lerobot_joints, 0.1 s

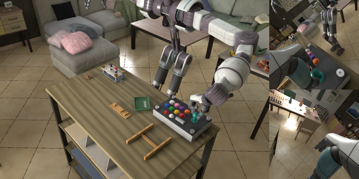R joints 116 98 -63 138 -97 99 -119, 418 -459 1313, -1 0 -100, 90 -44 -1, 119, tips 21 -14 152, 30 130 154, 6 130 155. L joints 105 81 -100 71 127 -94 -117, 527 681 1007, 1 0 -100, 25 97 0, 15, tips 21 -33 153, 23 -84 155, 8 -54 89. Torso joints 518. Base. Camera 1390 1165 1862, -52 -61 -60, -76 65 0
{"right_j1.pos": 116.1, "right_j2.pos": 97.7, "right_j3.pos": -62.5, "right_j4.pos": 137.8, "right_j5.pos": -97.5, "right_j6.pos": 99.0, "right_j7.pos": -118.6, "right_grip.pos": 100, "right_thumb_x.pos": 21.3, "right_thumb_y.pos": -13.6, "right_thumb_z.pos": 151.9, "right_index_x.pos": 29.9, "right_index_y.pos": 129.6, "right_index_z.pos": 153.6, "right_middle_x.pos": 5.7, "right_middle_y.pos": 130.3, "right_middle_z.pos": 154.5, "left_j1.pos": 105.2, "left_j2.pos": 80.8, "left_j3.pos": -100.1, "left_j4.pos": 71.2, "left_j5.pos": 127.2, "left_j6.pos": -94.0, "left_j7.pos": -116.8, "left_grip.pos": 13, "left_thumb_x.pos": 20.6, "left_thumb_y.pos": -33.4, "left_thumb_z.pos": 153.2, "left_index_x.pos": 22.5, "left_index_y.pos": -84.2, "left_index_z.pos": 155.1, "left_middle_x.pos": 8.2, "left_middle_y.pos": -53.8, "left_middle_z.pos": 89.4, "t1.pos": 517.6, "forward.pos": 0.0, "left.pos": 0.0, "turn_left.pos": 0.0}

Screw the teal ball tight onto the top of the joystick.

{"right_j1.pos": 116.1, "right_j2.pos": 97.7, "right_j3.pos": -62.5, "right_j4.pos": 137.9, "right_j5.pos": -97.5, "right_j6.pos": 99.1, "right_j7.pos": -118.6, "right_grip.pos": 100, "right_thumb_x.pos": 21.3, "right_thumb_y.pos": -13.5, "right_thumb_z.pos": 151.9, "right_index_x.pos": 30.0, "right_index_y.pos": 129.5, "right_index_z.pos": 153.6, "right_middle_x.pos": 5.7, "right_middle_y.pos": 130.2, "right_middle_z.pos": 154.5, "left_j1.pos": 105.1, "left_j2.pos": 79.8, "left_j3.pos": -100.0, "left_j4.pos": 70.4, "left_j5.pos": 126.5, "left_j6.pos": -96.0, "left_j7.pos": -118.7, "left_grip.pos": 0, "left_thumb_x.pos": 20.9, "left_thumb_y.pos": -35.6, "left_thumb_z.pos": 152.6, "left_index_x.pos": 23.5, "left_index_y.pos": -78.3, "left_index_z.pos": 154.1, "left_middle_x.pos": 8.2, "left_middle_y.pos": -54.8, "left_middle_z.pos": 86.9, "t1.pos": 517.6, "forward.pos": 0.1, "left.pos": 0.0, "turn_left.pos": 0.0}
